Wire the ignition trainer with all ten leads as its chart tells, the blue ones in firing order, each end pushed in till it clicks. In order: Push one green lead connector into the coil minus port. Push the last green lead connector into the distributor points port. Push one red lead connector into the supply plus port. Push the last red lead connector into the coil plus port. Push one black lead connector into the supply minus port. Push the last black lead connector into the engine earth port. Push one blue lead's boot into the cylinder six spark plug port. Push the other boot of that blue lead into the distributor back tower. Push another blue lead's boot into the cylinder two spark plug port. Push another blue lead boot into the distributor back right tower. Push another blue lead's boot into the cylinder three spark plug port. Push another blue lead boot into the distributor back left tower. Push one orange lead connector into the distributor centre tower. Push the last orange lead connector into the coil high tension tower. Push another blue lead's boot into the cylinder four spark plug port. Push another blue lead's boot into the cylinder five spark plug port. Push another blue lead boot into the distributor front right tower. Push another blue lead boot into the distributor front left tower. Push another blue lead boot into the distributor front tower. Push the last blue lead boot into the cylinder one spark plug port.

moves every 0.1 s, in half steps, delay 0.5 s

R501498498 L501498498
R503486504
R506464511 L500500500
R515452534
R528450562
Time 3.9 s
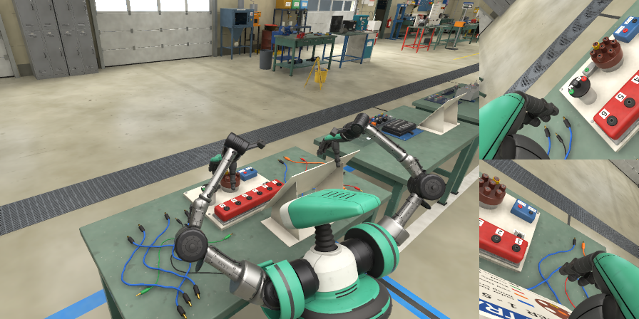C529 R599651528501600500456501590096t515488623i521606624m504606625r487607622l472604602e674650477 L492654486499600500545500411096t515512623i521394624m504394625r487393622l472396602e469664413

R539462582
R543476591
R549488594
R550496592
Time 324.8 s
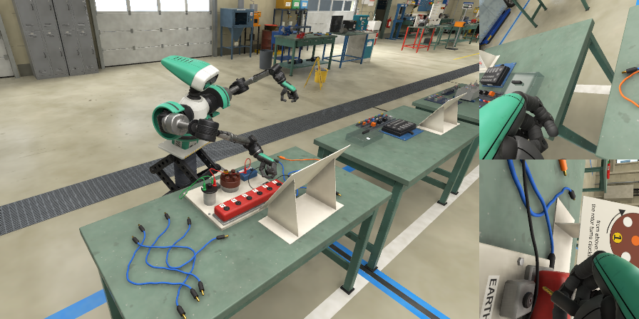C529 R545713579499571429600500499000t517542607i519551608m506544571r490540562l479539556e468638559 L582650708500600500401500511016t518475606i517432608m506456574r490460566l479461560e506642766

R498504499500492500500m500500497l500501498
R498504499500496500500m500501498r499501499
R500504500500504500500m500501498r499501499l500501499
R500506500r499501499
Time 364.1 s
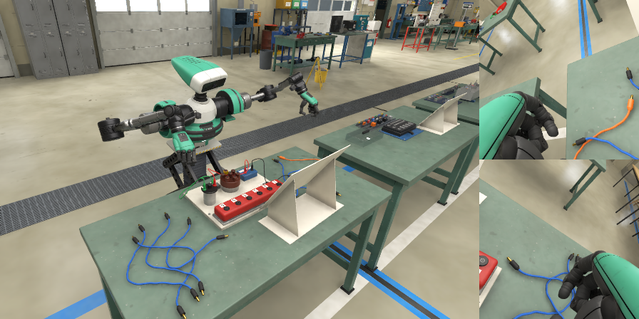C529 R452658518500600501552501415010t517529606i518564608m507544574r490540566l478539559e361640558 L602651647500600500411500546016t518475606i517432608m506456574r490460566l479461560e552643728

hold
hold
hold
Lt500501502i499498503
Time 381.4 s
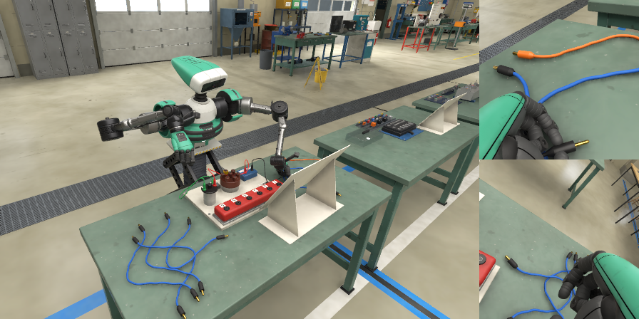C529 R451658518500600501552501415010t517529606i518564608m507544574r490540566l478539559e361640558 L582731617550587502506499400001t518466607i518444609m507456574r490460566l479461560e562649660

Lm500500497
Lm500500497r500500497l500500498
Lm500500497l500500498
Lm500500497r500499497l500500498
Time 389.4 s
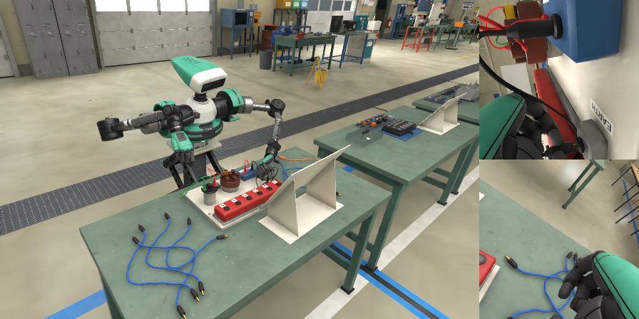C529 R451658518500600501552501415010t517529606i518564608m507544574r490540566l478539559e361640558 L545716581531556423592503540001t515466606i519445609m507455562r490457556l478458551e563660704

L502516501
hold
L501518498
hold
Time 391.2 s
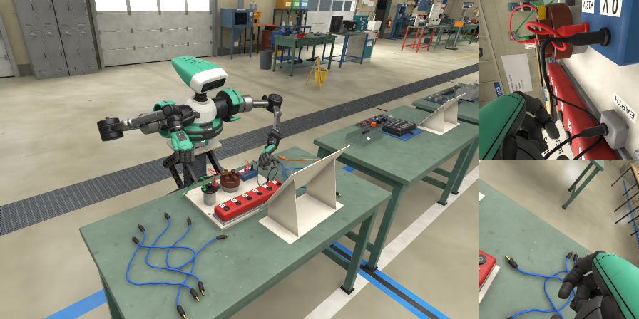C529 R451658518500600501552501415010t517529606i518564608m507544574r490540566l478539559e361640558 L551700590536559428586509550011t518471607i518435608m506457574r490459563l478461559e559653716

L543458512504456529500
L539462512504456529500
L535468514505456527500
L532472517505456527500
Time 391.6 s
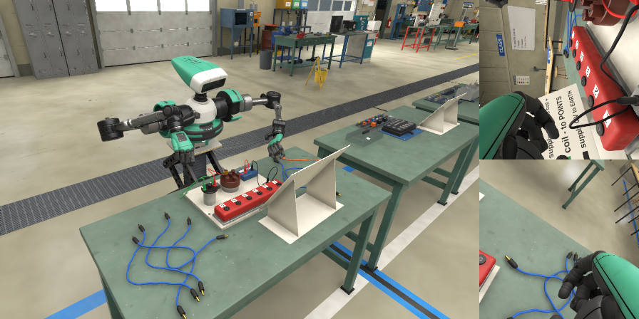C529 R451658518500600501552501415010t517529606i518564608m507544574r490540566l478539559e361640558 L562687591544569442565520573011t518471607i517435608m506457574r490459566l479461560e557650719

L528474520504456529500
L525476523507456528500
L523476526507456528500
L520476527505456527500e504488495
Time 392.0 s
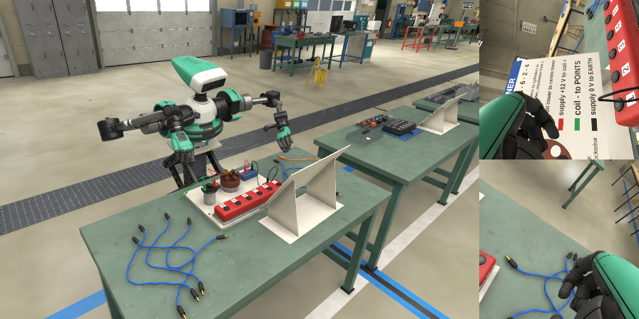C529 R451658518500600501552501415010t517529606i518564608m507544574r490540566l478539559e361640558 L571679595544580459534528590011t518471607i517435608m506457574r490459566l479461560e557649720

L517476530505456527500e504486495
L515474534507456528500e504488491
L513474537507456528500e503492493
L510470540507456528500e502492496
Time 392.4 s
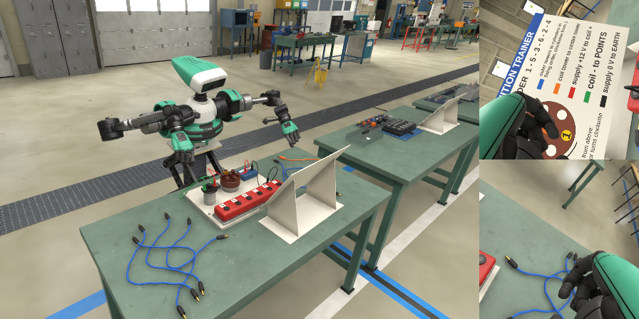C529 R451658518500600501552501415010t517529606i518564608m507544574r490540566l478539559e361640558 L576674600537590476497527596011t518471607i517435608m506457574r490459566l479461560e558647719

L506468545507458528500e502490496
L503466546505458527500e502490496
L502470543507462523500e499492497
L501474536506470520500e499492497
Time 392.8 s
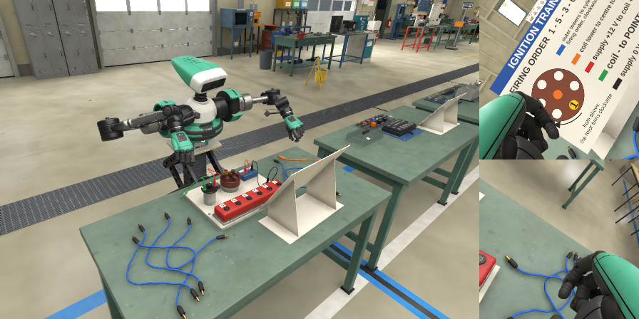C529 R451658518500600501552501415010t517529606i518564608m507544574r490540566l478539559e361640558 L579669608524597490461519590011t518471607i517435608m506457574r490459566l479461560e558645718

L500480529505482513500
L498484523503490508500
L498490514501496503500
hold
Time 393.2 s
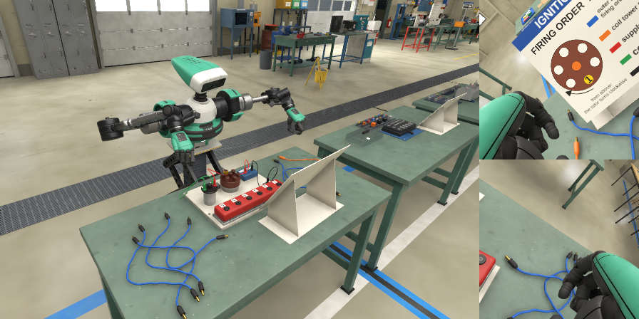C529 R451658518500600501552501415010t517529606i518564608m507544574r490540566l478539559e361640558 L579662618506600498433506574011t518471607i517435608m506457574r490459566l479461560e558643718

hold
hold
B500498500
B500492500
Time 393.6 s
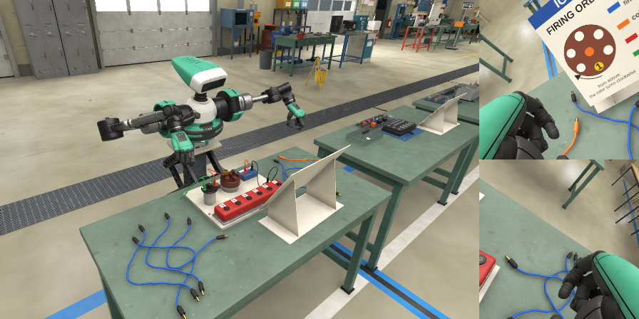C529 R451658518500600501552501415010t517529606i518564608m507544574r490540566l478539559e361640558 L579659623499600499426500567011t518471607i517435608m506457574r490459566l479461560e557643719

B500484500
B500476500
B500468500
B500461499
B500455499
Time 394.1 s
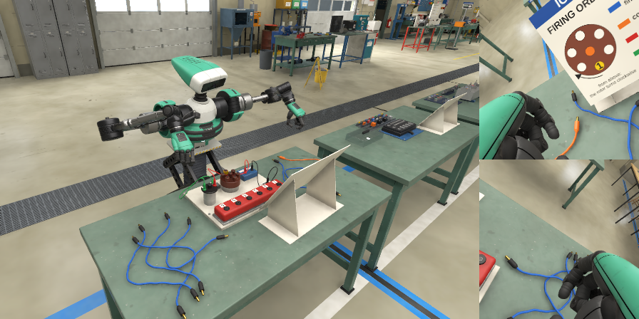C529 R451658518500600501552501415010t517529606i518564608m507544574r490540566l478539559e360640557 L579659623500600499426500567011t518471607i517435608m506457574r490459566l479461560e556643718

B500449500
B500445500
B500442499
B500440499
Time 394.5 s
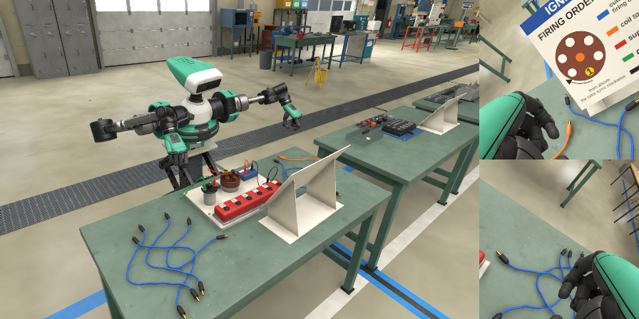C529 R442658510500600501552501415010t517529606i518564608m507544574r490540566l478539559e350640549 L570659615499600499426500567011t518471607i517435608m506457574r490459566l479461560e546643709

B500438500
B500439500
B499441500
B499445499
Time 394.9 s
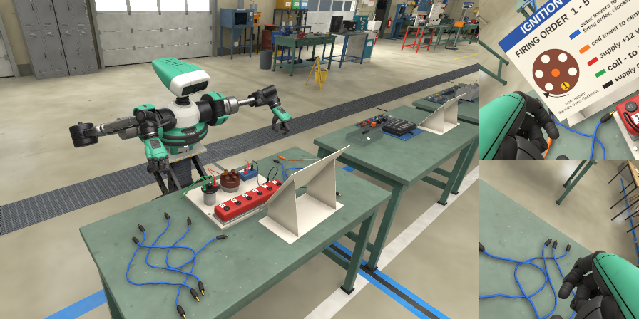C529 R427658498500600501552501415010t517529606i518564608m507544574r490540566l478539559e337640538 L555659603500600500426500567011t518471607i517435608m506457574r490459566l479461560e533643699

B500449499
B500454500
B500460500
B500467500
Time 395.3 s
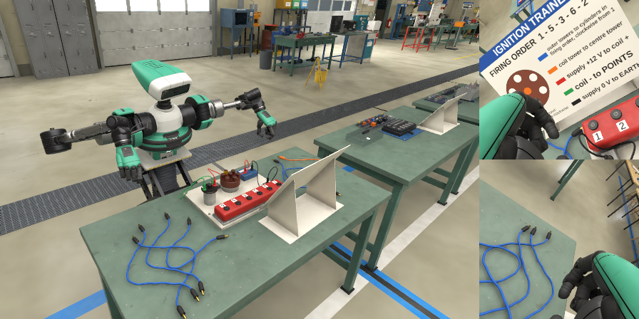C529 R404658479500600501552501415010t517529606i518564608m507544574r490540566l478539559e311640518 L532659584500600500426500567011t518471607i517435608m506457574r490459566l479461560e508643678

B500475500
B500483500
B500492499
hold
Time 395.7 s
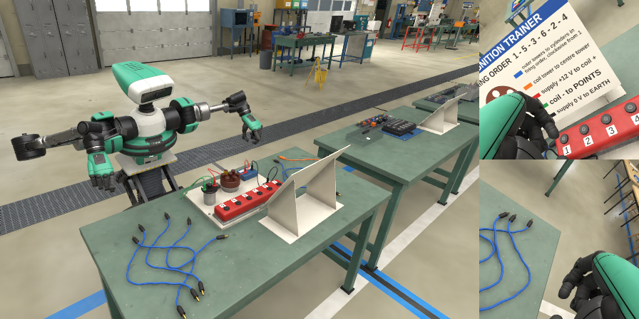C529 R387659466500600501552501415010t517529606i518564608m507544574r490540566l478539559e296640506 L515659570500600500426500567011t518471607i517435608m506457574r490459566l479461560e493643665

hold
hold
hold
hold
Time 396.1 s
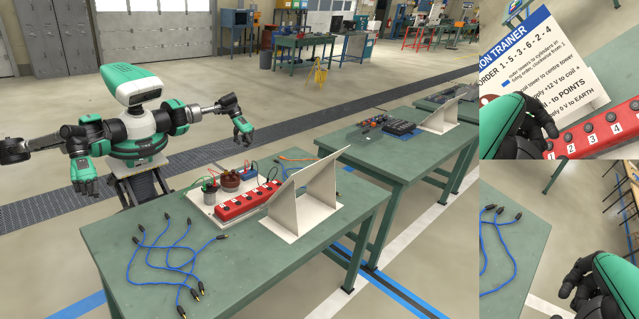C529 R379659460500600501552501414010t517529606i518564608m507544574r490540566l478539559e289640501 L508659564500600500426500567011t518471607i517435608m506457574r490459566l479461560e487643660

hold
hold
hold
Rt501499502i499502503
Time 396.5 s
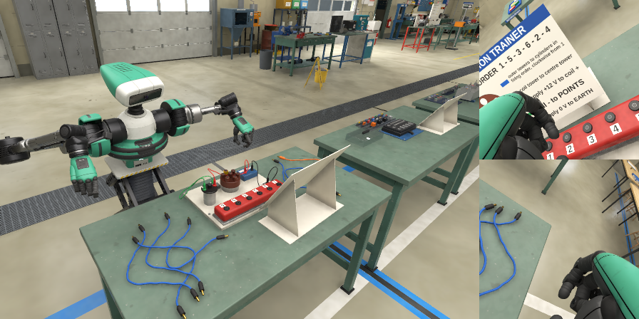C529 R380658460500600501552501414010t517529606i518564608m507544574r490540566l478539559e289640501 L508659564500600500426500567011t518471607i517435608m506457574r490459566l479461560e487643660

Rt501491511i497512512
Rt502476518i497528517
Rt500466514i498535511
Rt498471506i500524503
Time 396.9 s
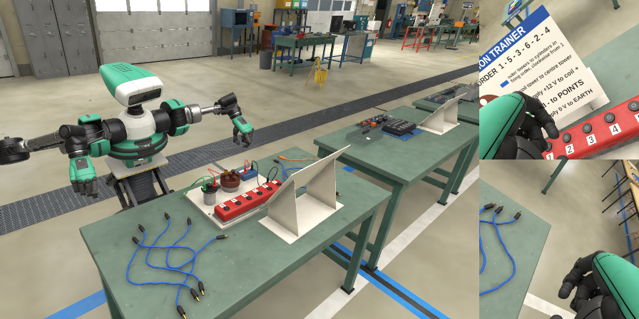C529 R380658460500600501552501414010t517529606i518564608m507544574r490540566l478539559e289640501 L508659564500600500426500567011t518471607i517435608m506457574r490459566l479461560e487643660

Rt497482500i501513498
Rt497492499
Rt498496499
hold
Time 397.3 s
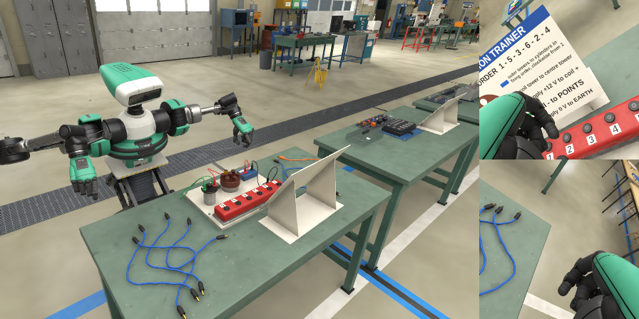C529 R380658460500600501552501414037t519513622i515586624m507544574r490540566l478539559e289640501 L508659564500600500426500567011t518471607i517435608m506457574r490459566l479461560e487643660

hold
hold
hold
hold
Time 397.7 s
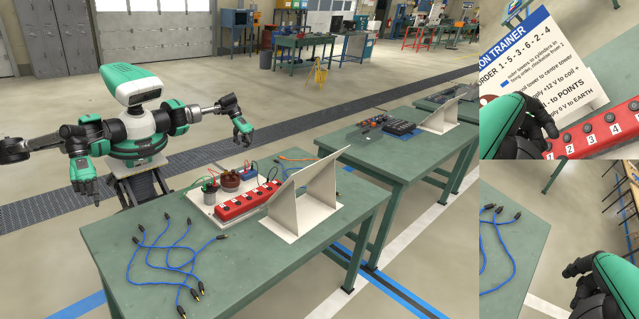C529 R380658460500600501552501414071t515488623i515605624m507544574r490540566l478539559e290640501 L508659564500600500426500567011t518471607i517435608m506457574r490459566l479461560e487643660

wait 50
R500500500508508497500t500504501i500490502
R499502497516518494500t500509502i500484502
R501504498524526491500t500511501i500483501
R501508498529534489500t500513500i500487500
R503512499532538489500t500510500i500488500
R504514502531540490500t500511500i500487500
R505514503530540492500t500512500i500488500
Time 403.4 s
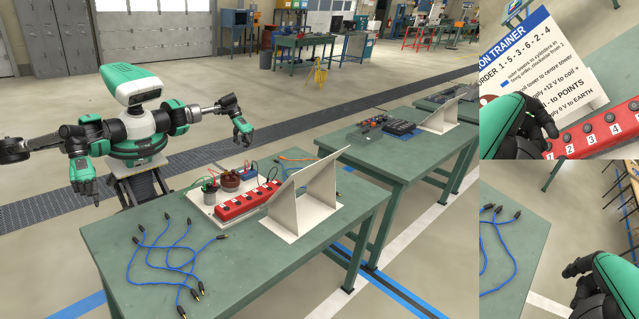C529 R380659460502600507546505412063t515492624i515596625m507544574r490540566l478539559e290640500 L508659564500600500426500567011t518471607i517435608m506457574r490459566l479461560e487643660

R505516503529540494500t500511500i500489500
R505518503529542496500t500510500i500495500
R505518503528542498500t500509500i500497500
R505518504528542498500t500506500
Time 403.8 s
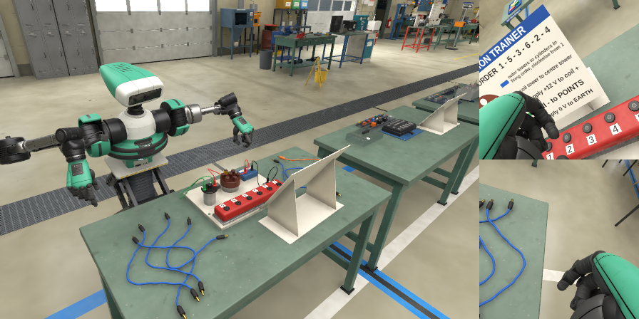C529 R381661461515595527523523405041t515506625i515579625m507544575r490540566l478539559e292639499 L508659564500600500426500567011t518471607i517435608m506457574r490459566l479461560e487643660

R505518504527544499500t500504499i500492499m500500499r500500499
R505518504526544501500t500501500i500499500m499500500r500500501
R506518505523544502500t500504499i500497499r500500501e508490497
R506518507523544502500t501513497i501491497m500500498r500500498l501501498
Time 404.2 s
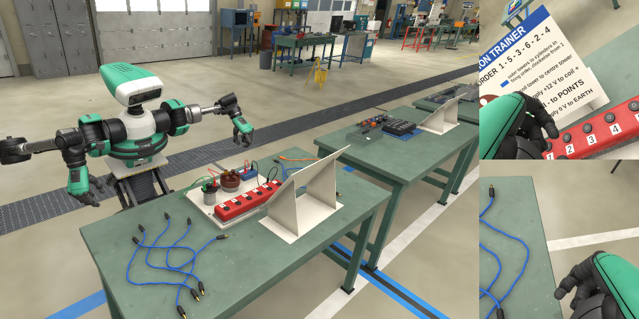C529 R383665462529587540495543410023t515519625i515570625m507544574r490540566l478539559e295638497 L508659564500600500426500567011t518471607i517435608m506457574r490459566l479461560e487643660

R506518505524546505500t499500500i500501500m501500500r500500499l501500500
R506520507523546507500t500505499i500497499m500500499r500500499l500500499
R507518508521546508500t499495502i499508502m500500501r500500501l500500501
R507518508521546508500i499505501l500500501
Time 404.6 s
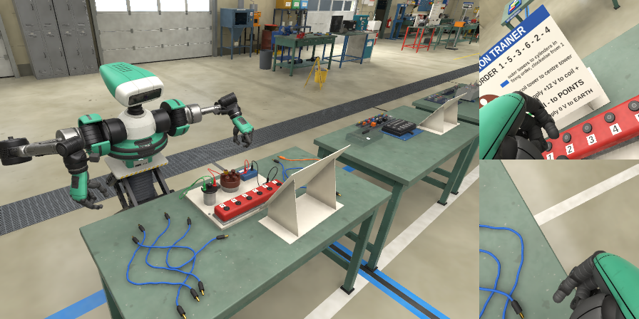C529 R384669463543579544468559426017t515523624i516566625m506544574r490540566l478539559e297637496 L508659564500600500426500567011t518471607i517435608m506457574r490459566l479461560e487643660

R507518508522544510500
R507518508521544512500t500499500
R508516506519546511500
R507516508518546513500
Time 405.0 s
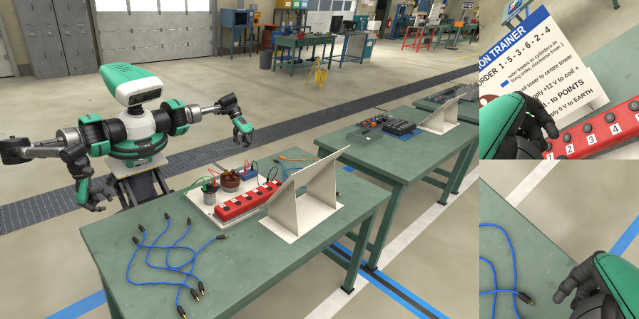C529 R386672464555573540444568453010t515528623i516563624m506544573r490540565l479539559e299636495 L508659564500600500426500567011t518471607i517435608m506457574r490459566l479461560e487643660

R507516508518546513500
R509516509517546515500e521488492
R509518509516546517500
R509516509516544518500
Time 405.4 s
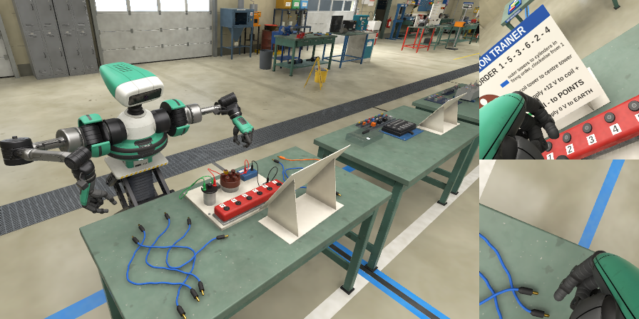C529 R389676465562572531428568485016t515525624i515568625m506544574r490540566l479539559e302636493 L508659564500600500426500567011t518471607i517435608m506457574r490459566l479461560e487643660

R507514508516542517500
R506508505510526511500
hold
hold
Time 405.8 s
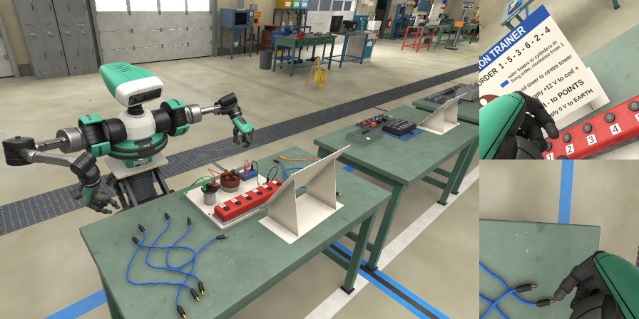C529 R391680467563576519422559520016t515525624i515568625m506544574r490540566l479539559e306634491 L508659564500600500426500567011t518471607i517435608m506457574r490459566l479461560e487643660

hold
R503506504506518507500
R508512506512536517500
R512516508514544522500
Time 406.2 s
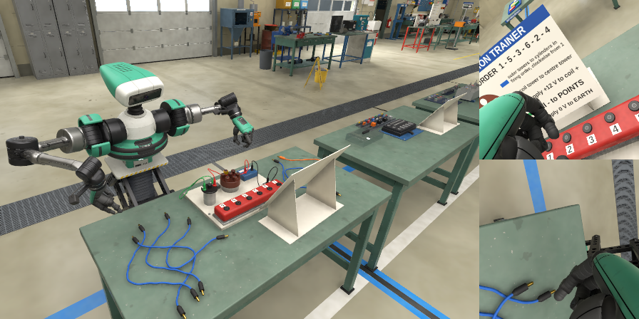C529 R392683468559580513423550540016t515525624i515568625m506544574r490540566l479539559e310634490 L508659564500600500426500567011t518471607i517435608m506457574r490459566l479461560e487643660

R514516509514544522500
R512516508514544522500
R512514508513544524500e529490494
R513516506512542526500
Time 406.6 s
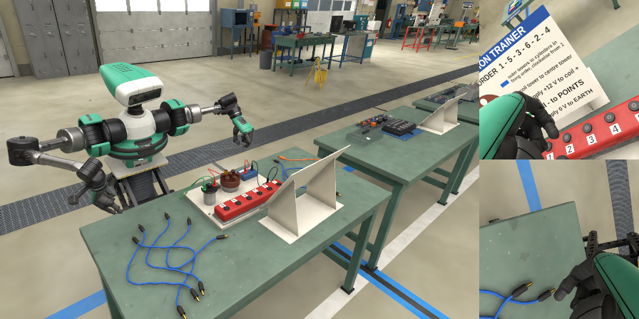C529 R392684468556582509427544552016t515525624i515568625m506544574r490540566l479539559e312634489 L508659564500600500426500567011t518471607i517435608m506457574r490459566l479461560e487643660

R514516507512542526500
R514516507512542526500
R513516506511542527500
R513518506511540527500
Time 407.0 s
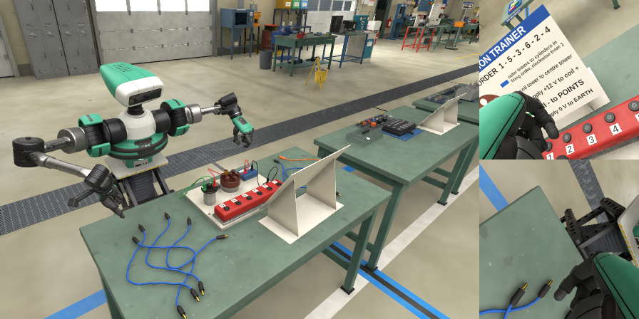C529 R395688470543590502442525578016t515525624i515568625m506544574r490540566l479539559e318633488 L508659564500600500426500567011t518471607i517435608m506457574r490459566l479461560e487643660

R514518507511540527500
R515518505511540529500
R515518505511540529500
R515520505511540532500
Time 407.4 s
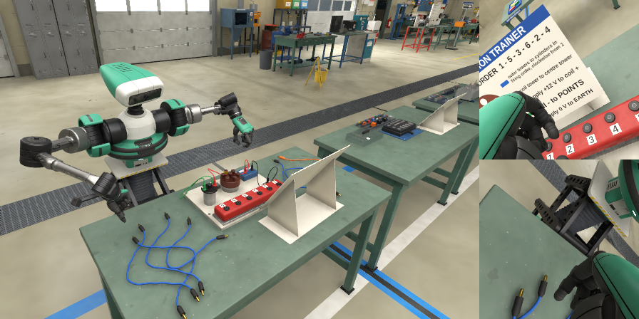C529 R397691471527596500463510592016t515525624i515568625m506544574r490540566l479539559e323632486 L508659564500600500426500567011t518471607i517435608m506457574r490459566l479461560e487643660

R515520505511538532500
R515522505510538531500e538506498
R515522505510538531500
R514524502511536534500
